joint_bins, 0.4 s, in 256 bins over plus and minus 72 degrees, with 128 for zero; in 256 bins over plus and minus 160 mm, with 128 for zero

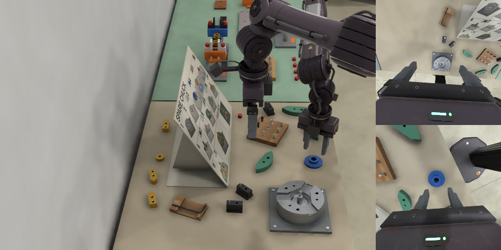R joints 84 40 -125 120 -57 -24 102, 305 -157 78, 0 0 -100, -89 46 0, 47. L joints 123 19 -116 92 -75 30 160, 506 80 368, 0 0 -100, 0 -100 0, 110. Torso joints 895. Base. Camera 526 1139 1161, 10 -79 -61, -99 -9 -5

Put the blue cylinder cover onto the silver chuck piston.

121 135 130 126 131 124 119 109 128 128 128 128 128 128 128 255 127 128 128 128
